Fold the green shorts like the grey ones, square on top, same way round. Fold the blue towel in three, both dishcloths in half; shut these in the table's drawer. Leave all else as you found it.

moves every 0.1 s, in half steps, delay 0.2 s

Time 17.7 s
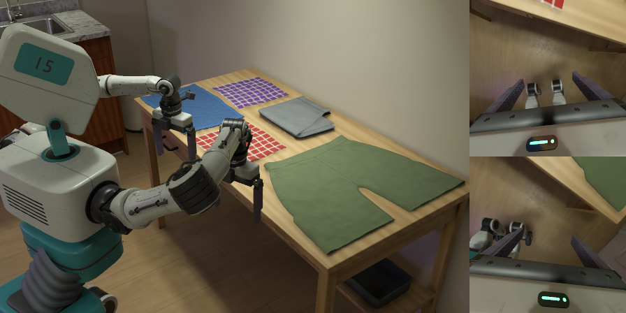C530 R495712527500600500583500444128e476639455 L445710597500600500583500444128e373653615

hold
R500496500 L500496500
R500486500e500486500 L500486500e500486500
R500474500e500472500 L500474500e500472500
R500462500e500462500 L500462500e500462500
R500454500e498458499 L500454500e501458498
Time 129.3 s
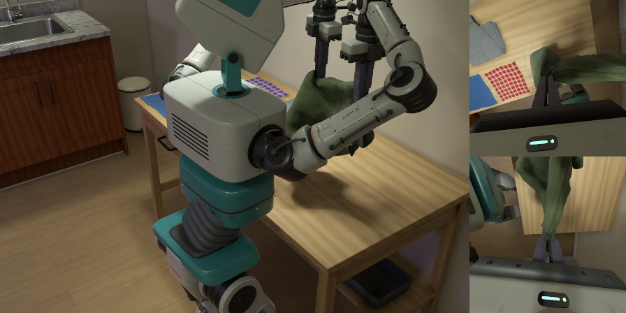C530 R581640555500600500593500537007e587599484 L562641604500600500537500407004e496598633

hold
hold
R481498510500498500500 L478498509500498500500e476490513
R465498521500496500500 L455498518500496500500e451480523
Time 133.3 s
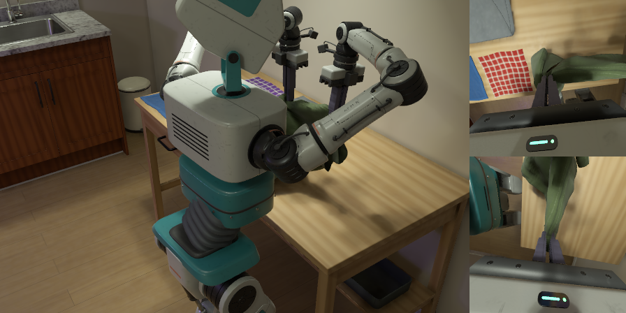C530 R570668576490599494584512554007e591605506 L541669621503600502554500416004e472607654

R536534494499500504500 L538532495501500498500
R538534495 L536532494
R538532495499500504500 L536534494501500498500
R536532496499500504500 L536534496
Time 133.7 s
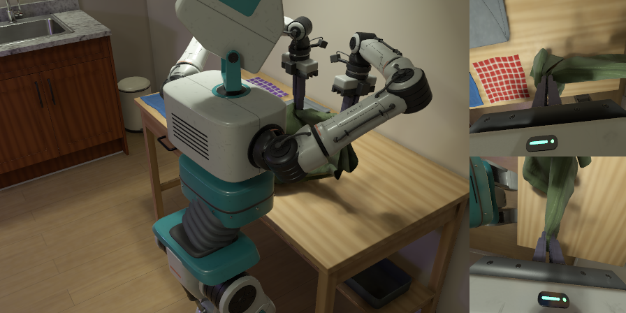C530 R578675574487599492583515553007e594609505 L549676619503600502554500416004e480609653

R536534494497500503500 L536534496501500498500
R534532495 L536530496
R522518497 L523518496501500498500
R507506498500500500500
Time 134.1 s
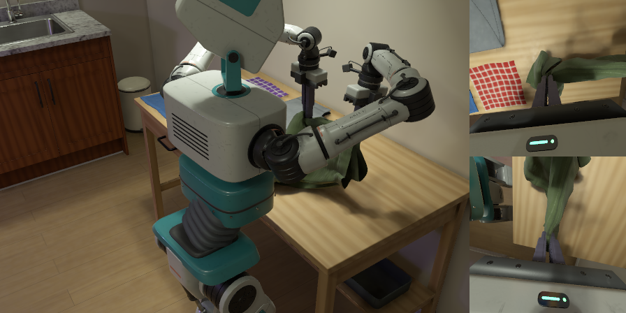C530 R586683573484598490583519553007e597615505 L557684619504600502554500416004e487613651

hold
hold
hold
R500498500
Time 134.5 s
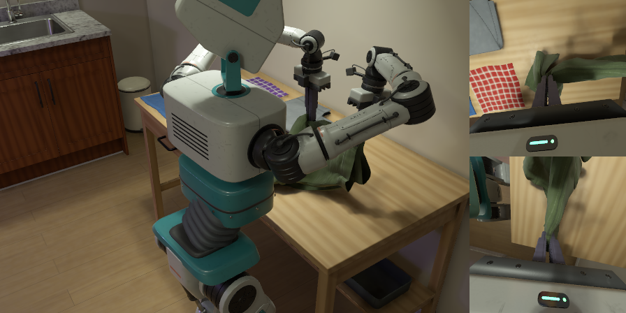C530 R588684573484598490583519553007e598617505 L559685618505600503554500416004e489614651

R499496502
hold
hold
hold
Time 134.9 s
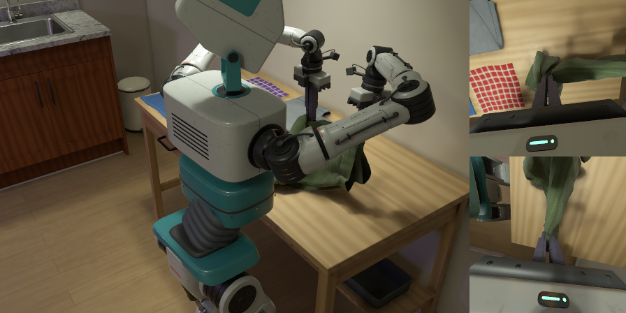C530 R588684573484598490583519553007e598616505 L559685618505600503554500416004e489614651

hold
hold
hold
hold
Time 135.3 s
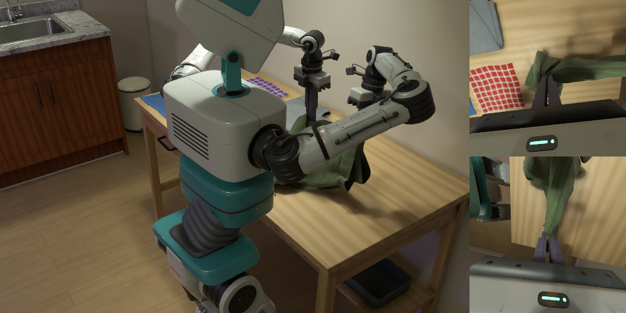C530 R588684573484598490583519553007e598616505 L559685618505600503554500416004e489614651

hold
hold
hold
hold
hold
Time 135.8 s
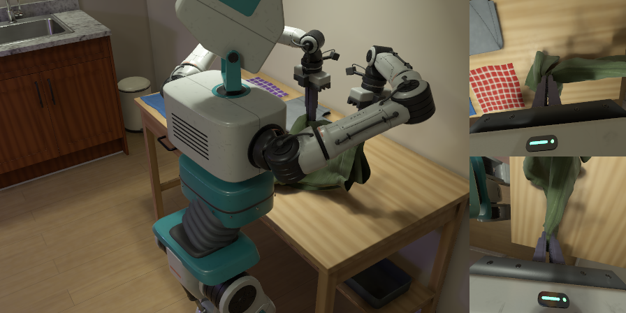C530 R588684573484598490583519553007e598616505 L559685618505600503554500416004e489614651

hold
hold
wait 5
R513514505501500498500e499500504 L513510505501500498500
R529530508501500496500 L526520510501500496500
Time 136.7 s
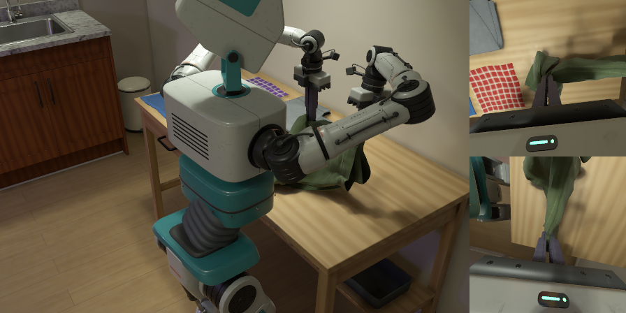C530 R588684573484598490583519553007e598616505 L559685618505600503554500416004e489614651

R534538512503500497500 L535524510503500497500
R534538512503500497500 L535522510503500497500
R533536510503500497500 L533522510501500496500
R532536512504500495500 L532522512502500494500
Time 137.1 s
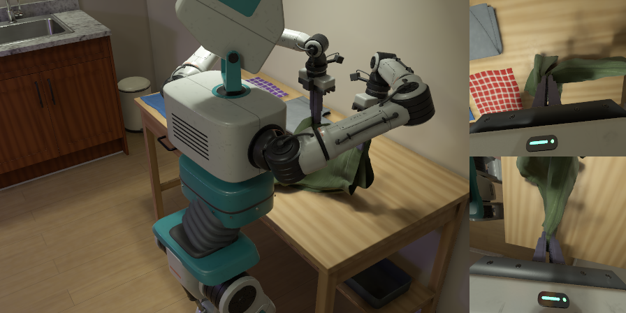C530 R594690575486599491583517553007e598618506 L565689620506600504554500416004e492616650

R532536512502500494500 L534522512505500493500
R532532512502500494500 L534524512505500493500
R535530510504500495500e502510507 L534524512505500493500
R534530512504500495500 L532526512504500495500
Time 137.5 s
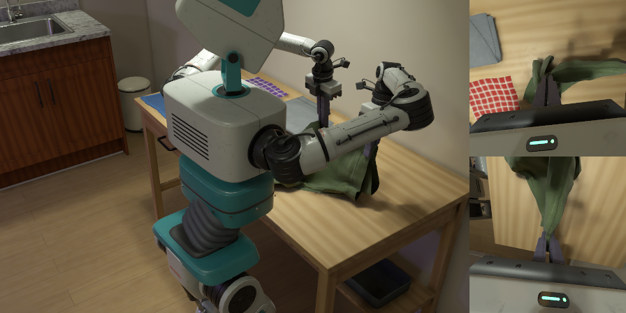C530 R601698578489599493583513554007e599623508 L572694623510599506554500416004e496619648

R532530512504500495500 L533524510502500494500
R534530512505500493500 L535524510503500492500
R534530512505500493500 L535526510505500493500
R533530510504500495500 L532526512505500493500
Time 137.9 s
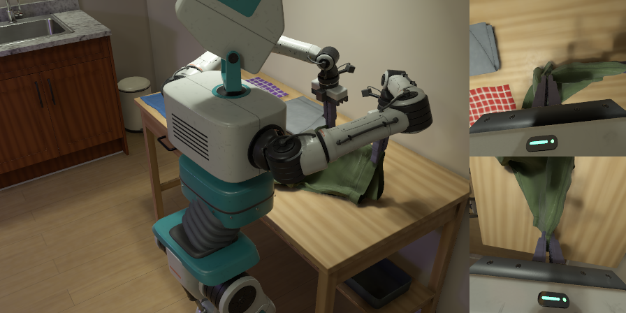C530 R608705580492600495584509554008e600626510 L579700625514599508554500416004e500622647

R533530510504500495500 L532528512505500493500
R534530512505500493500 L534528512505498491500
R534528512505500491500 L535530510505500491500
R535528510505500491500e501510509 L535530510505500491500
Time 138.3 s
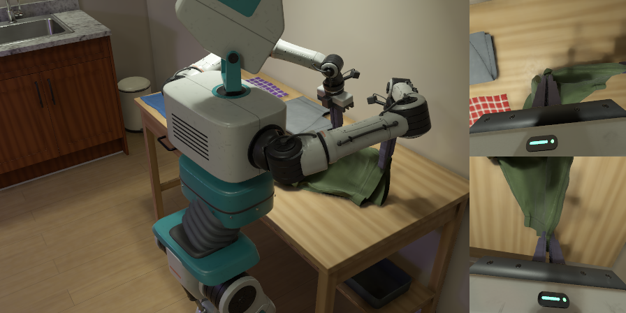C530 R615712583496600498584504554008e601630512 L586706628518598512554500416004e504626645

R535526510505500493500e499508508 L535530510505500491500
R535528510505500493500 L533532510505500491500
R533528510505500493500 L533532510505500491500
R533526510505500493500 L535530510505500491500
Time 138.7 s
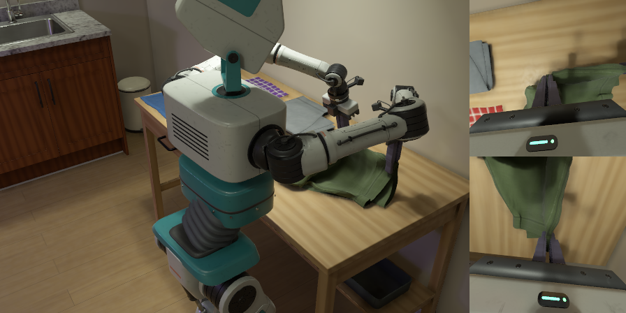C530 R624719586502600502584497554008e601634514 L595714630525595516554500416004e509632642

R531524509505500493500 L533528510505500491500
R530522511505500491500 L528530510505500491500
R528520510505500491500 L528530510505500491500
R528520510505500493500 L528530510505500491500
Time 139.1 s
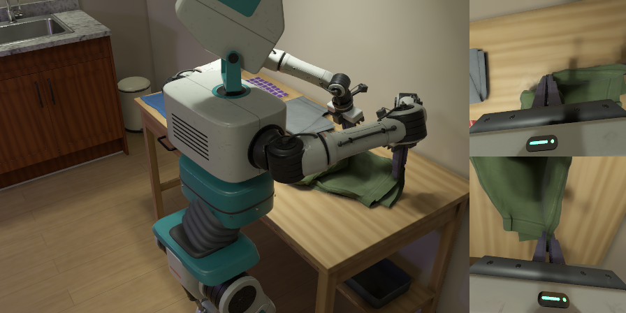C530 R630724588507600505584492554008e601637516 L601719632530593519554500416004e511635640

R529520508505500493500 L529528508505500491500
R527522508505500491500 L527528508505500491500
R526520510505500491500 L528528510505500491500
R526520510505500493500 L528528510505500491500
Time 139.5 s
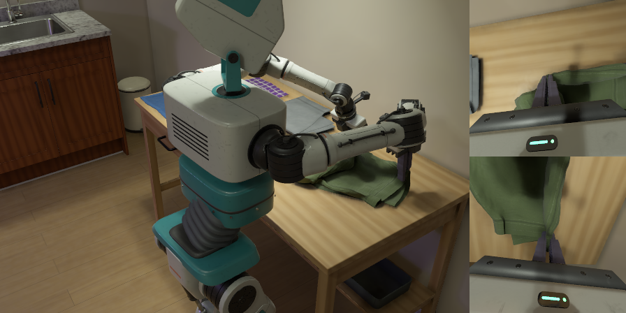C530 R636728590512599508583485554008e601641517 L607726634535591523554500416004e514640638

R526520510505500493500 L526526510503500492500
R524520509505500493500 L523526506502500494500
R523520506503500492500e498510512 L523524506504500495500
R521518506502500494500e496506511 L521522508504500495500
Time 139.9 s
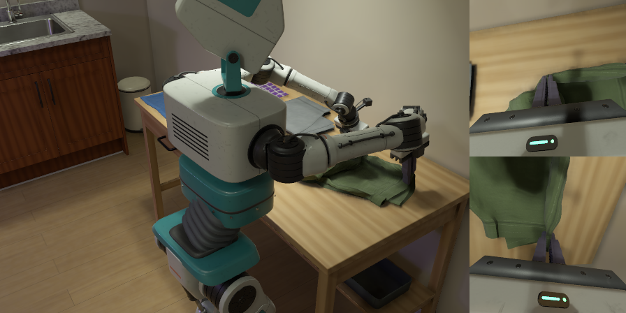C530 R641733592517598512582479553008e600644518 L613732636540588525554500416004e517646635

R513510505 L513514505
hold
hold
hold
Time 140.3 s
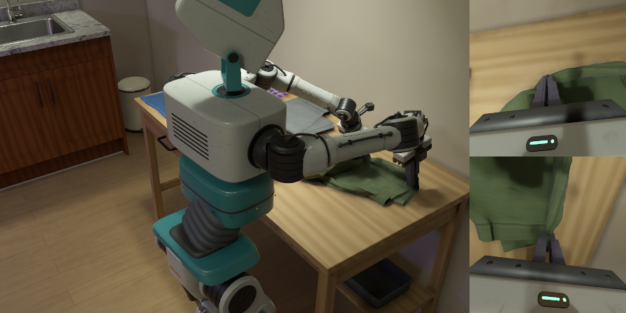C530 R645736593520597513582476553008e600646521 L616736638542587527554500416004e519650632

hold
hold
hold
R500502500
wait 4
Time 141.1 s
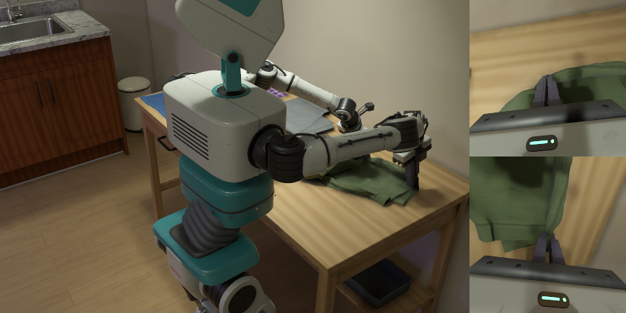C530 R645736593520597513582476553007e600646521 L616736638542587527554500416004e519650632

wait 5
R502500501500500500510
R504500501500500500521
R504500501
R504498501500500500536
R505498504
R503494503500500500515
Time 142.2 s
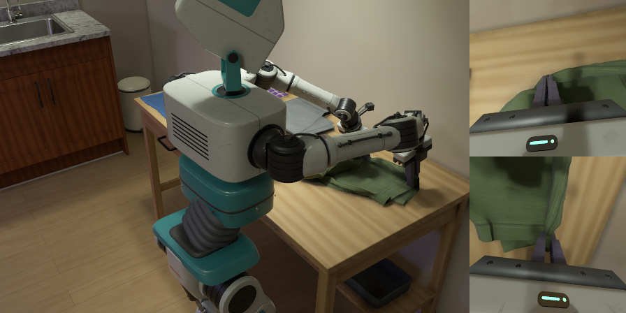C530 R646736593520597513582476553021e600646521 L616736638542587527554500416004e519650632

R500466500
R496436499502500501504
R495422496
R491426495500502500503
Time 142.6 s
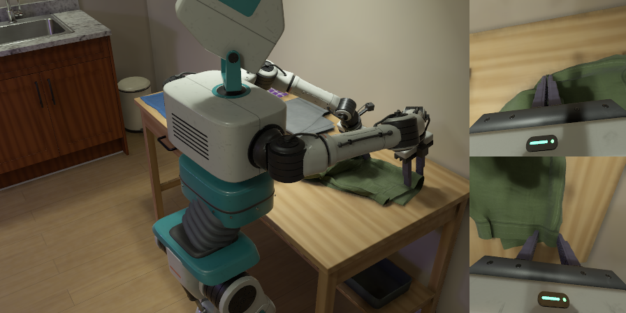C530 R646731594520597513581476553051e600645521 L616736638542587527554500416004e519650632

R471450492501514503500e501458479
R449474488502528505504e500460477
R442484483504534506500
R442484483504534508503
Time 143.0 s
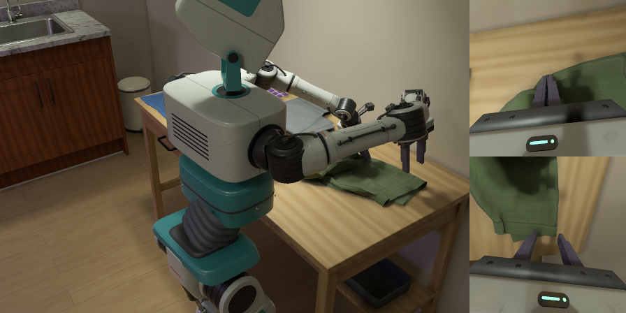C530 R641718592520597513585476546058e601636516 L616736638542587527554500416004e519650632

R442486483504534508500
R442486485504534508503
R440486484504534508500e496474482
R440486484505534508503e495472483
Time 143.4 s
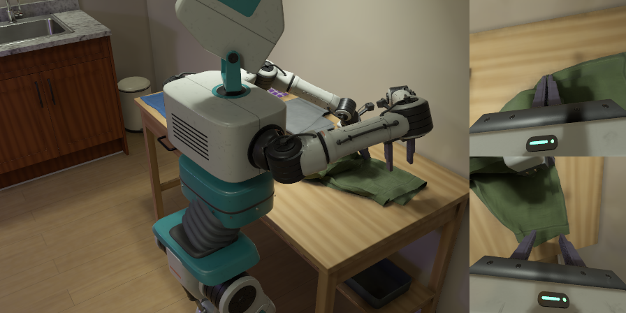C530 R628714588519598511595479522064e601630510 L616736638542587527554500416004e519650632

R442484485504534508500
R442484485504534508503
R440486484504534508500
R439488486504534508504
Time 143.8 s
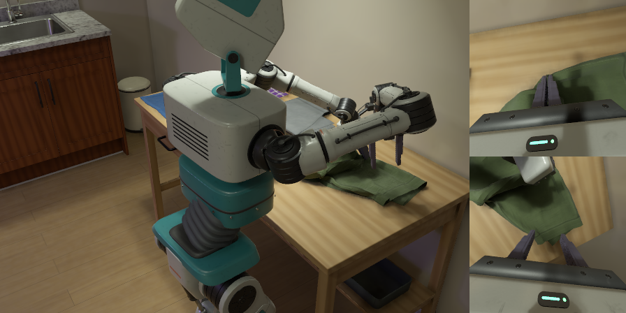C530 R615711585517598510599484496070e600624506 L616736638542587527554500416004e519650632

R434496495507532505500
R427506501508532503503e492482510
R424512504508534503500e491482520
R423512508508534503503e490484526
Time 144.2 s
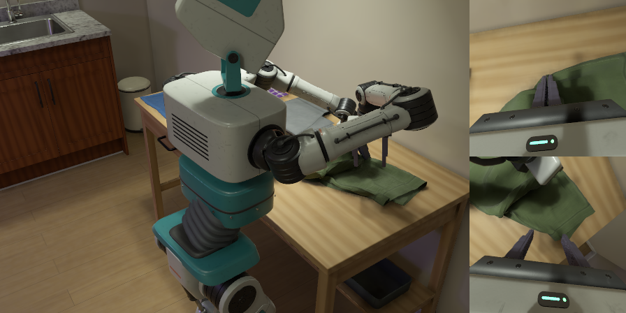C530 R601709582516598510595488471077e599620504 L616736638542587527554500416004e519650632

R423512506508534501500e489486530
R423510506508534501503e485484535
R423512506509534503500
R423512508509534503503
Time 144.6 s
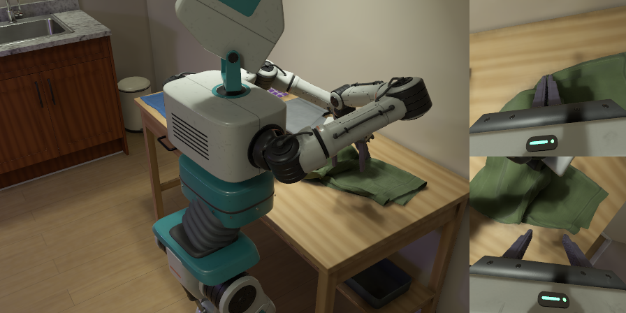C530 R584712583518598512585491447083e597617510 L616736638542587527554500416004e519650632

R423512506508534503500
R423512506508534501504
R423512506508534501500
R430510504508532503500e470494553
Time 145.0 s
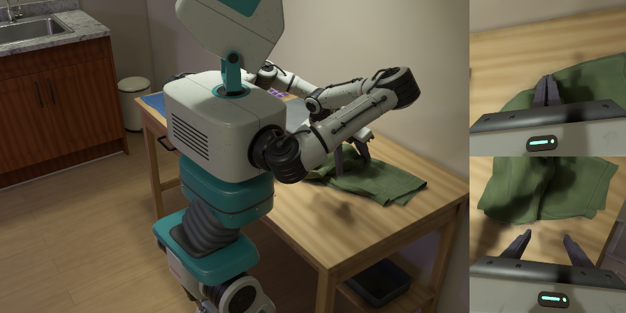C530 R568714585520597513568496427090e593614519 L616736638542587527554500416004e519650632

R456506503506520502500
hold
hold
hold
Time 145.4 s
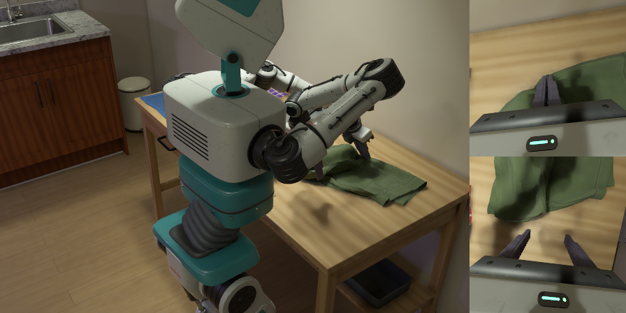C530 R555716585522596514554500416090e587613530 L616736638542587527554500416004e519650632

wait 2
L500502500500500500510
L500500500500500500522
hold
L500498500500500500535
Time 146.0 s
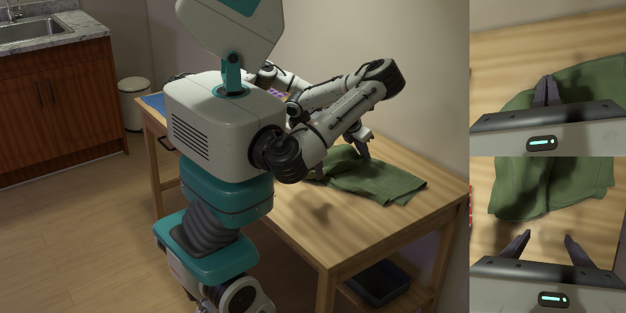C530 R556716585522597514554500416090e587613530 L616736638542587527554500416004e519650632

L498498499
R501500498 L496492499500500500520
R505498487 L488466493
R511496474 L479438486500500500506e484444522
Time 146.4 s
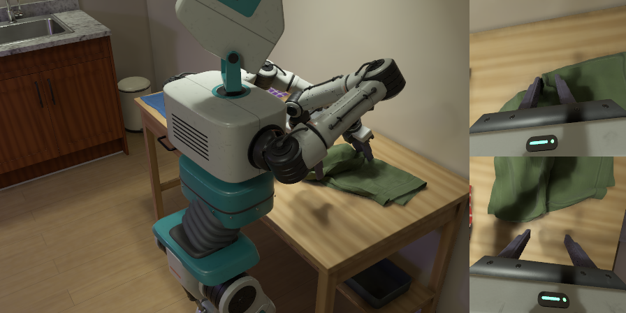C530 R556716585522597514554500416090e587613530 L616735637542587527554500416045e519650632

R514494467 L475424482e479432522
R517492466500500500493 L469424485499500502516
R526490463499500502500 L460428498495500507500
R539490457496500505487 L448432515491500514516
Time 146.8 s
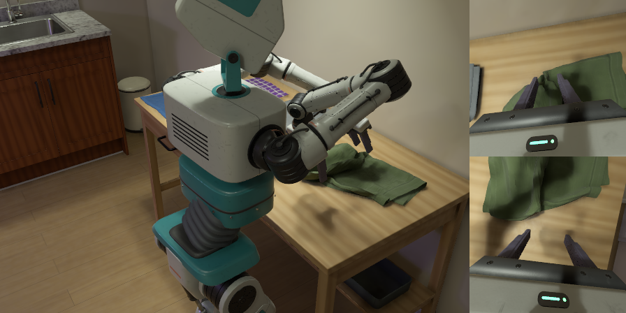C530 R558715580522597514554500416090e589612525 L611722634542586527554500416061e516640636

R546488455496500505500 L441432521490500516500
R548486456496500505486 L441432521489500517516
R546486455496500505500e510498425 L442432519489500517500
R546486455497500503494 L441432521489500517516
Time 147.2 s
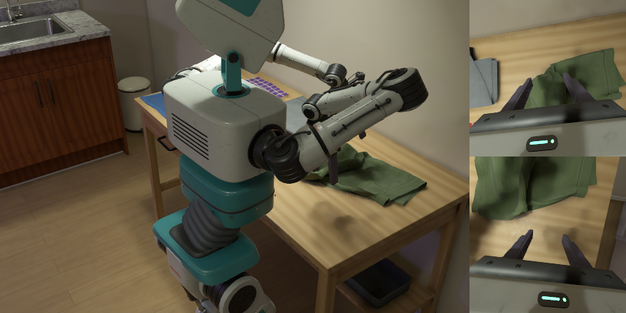C530 R567712571519597513554501416070e594612511 L600707637535591522554500416093e507629643

R546486455497502503500 L441432521489500517500
R543488458496502505500 L446436519490500516500
R527492474497500503500 L468460512494500511500
R510498491 L489488507
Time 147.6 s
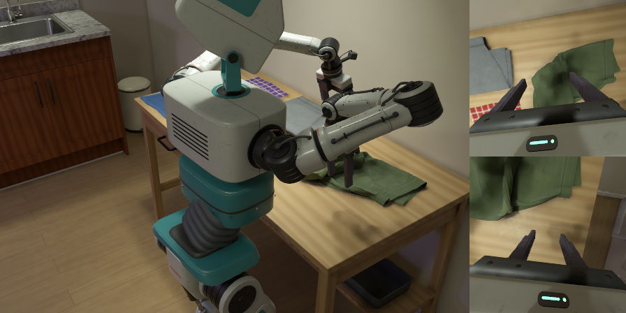C530 R578709560515598510554501416064e597613490 L586690642522596514554500416115e497621648

L499500502
hold
R503500503498500499487 L494504498499500502477
R521508518497500503500 L470526489498500506500
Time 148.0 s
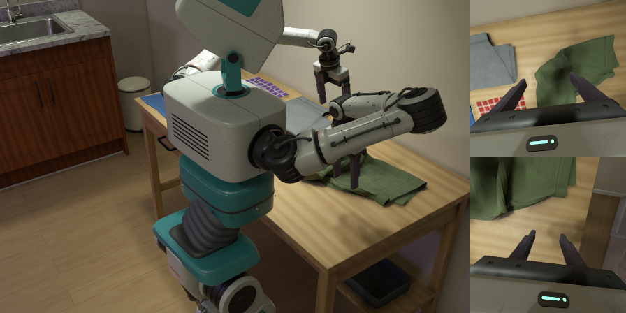C530 R579709559514598510554501416064e597614488 L584688643520597513554500416115e497620649

R541518534495500507474 L445550480495500509460
R549522541495500507500 L434560476492500510466
R549520541495500507461e508516537 L431558473492500510465e471510521
R550520539495500507500e505516538 L431558473493500512500
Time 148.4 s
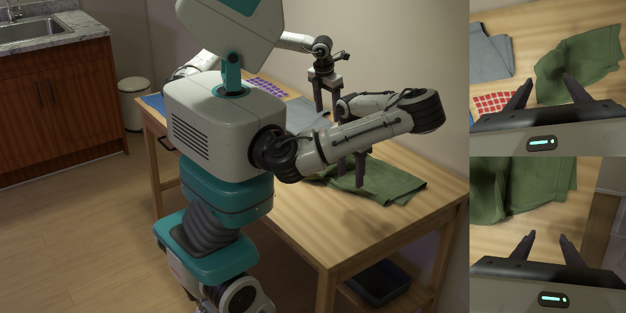C530 R585711564511599507554500416060e598616491 L576695639516598510554500416071e494621651

R550522539497500508485e507522539 L431556473493500512475
R551522542497500508500 L431558473491500512500
R551520542495500507487 L431558473491500512475
R549520541495500507500 L431558473493500512500
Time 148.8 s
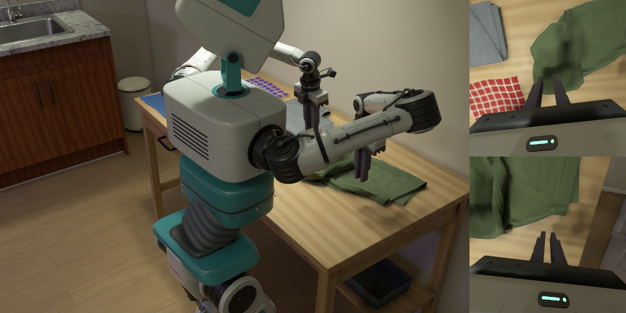C530 R596716573505600503554500416013e600620500 L561708633508600505554500416023e488624656

R546522538498500506500 L437556475494500511500
R532534524 L455554484495500507500
R515544512500500500500 L477552492
R509548505 L489550496
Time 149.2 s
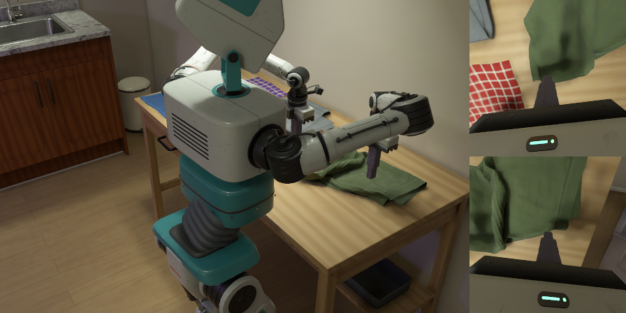C530 R606721581500600500554500416000e600627510 L547720628501600501554500416000e484629659

R507550505e500522517 L488548498
R508550503e499520515 L488548498e504516501
R506546502 L490546498
R504534501 L494534498
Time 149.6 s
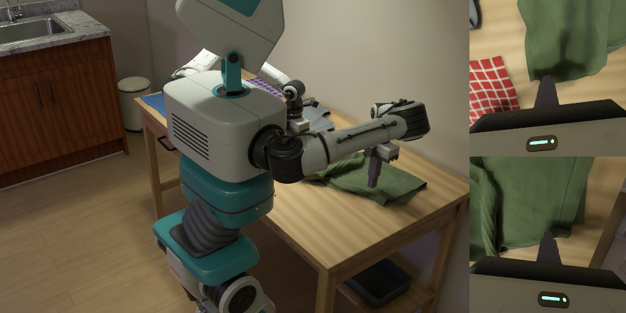C530 R608732583500600500554500416000e601633514 L544731627500600500554500416000e484634660

R502520501 L498520499
R501512503 L500514500
R500512500 L500512500
R500510500 L500508500
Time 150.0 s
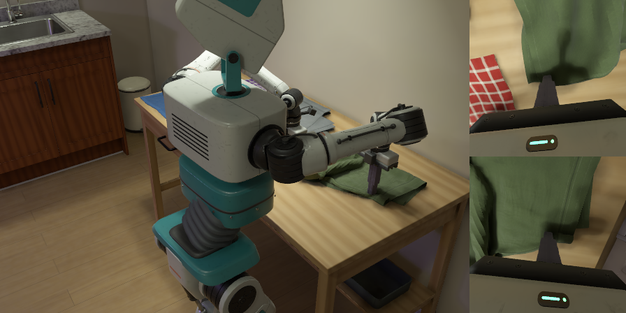C530 R608738583500600500554500416000e601637516 L543738626500600500554500416000e485637660

R500504500
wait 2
R504504495 L498504506
R509504493 L497504509
R512504490 L495504513
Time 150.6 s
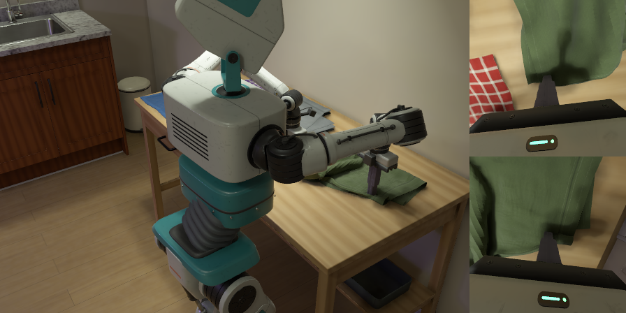C530 R608739583500600500554500416000e601638516 L543739626500600500554500416000e485638660

R512504490 L495504515
R512504490 L495504515
R512504490 L495504515
R512504490 L496504516
